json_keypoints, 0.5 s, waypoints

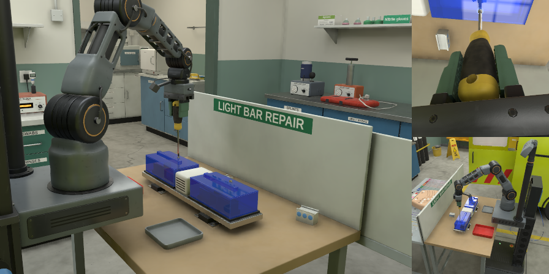R 484 224 266, 0 0 -100, -27 96 0, 33. Base. Camera -241 -951 513, 57 79 -23, 81 -58 2
{"arm": {"points": [484.5, 223.4, 386.4, 491.0, 198.2, 266.3, 477.1, 249.1, 266.5]}, "base": [0.0, 0.0, 0.000]}

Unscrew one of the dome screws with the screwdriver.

{"arm": {"points": [482.8, 222.1, 390.1, 474.4, 206.8, 270.0, 491.1, 239.1, 270.3]}, "base": [0.2, 0.0, 0.000]}
